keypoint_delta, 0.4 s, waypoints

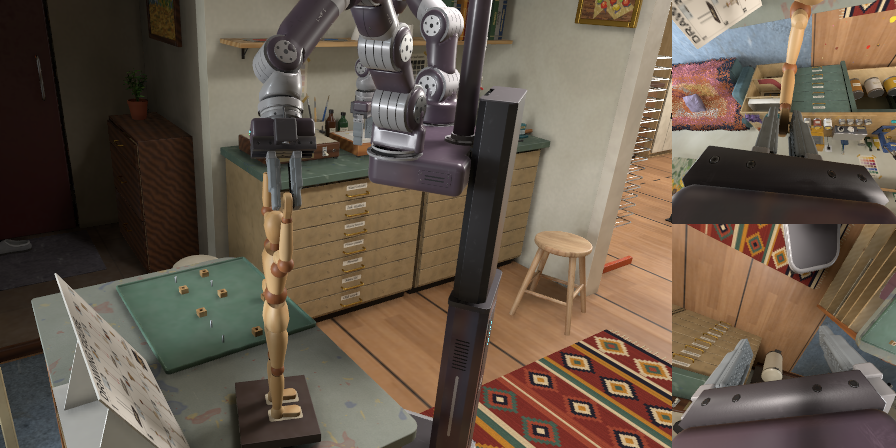R 108 440 1788, 0 100 0, -39 0 -92, 94. L -62 294 784, 11 84 -53, 98 1 22, 19. Base. Camera 799, 2 39 92, 100 -4 0

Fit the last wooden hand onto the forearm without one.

R500500500 L475483591487503501486504509 B500500500
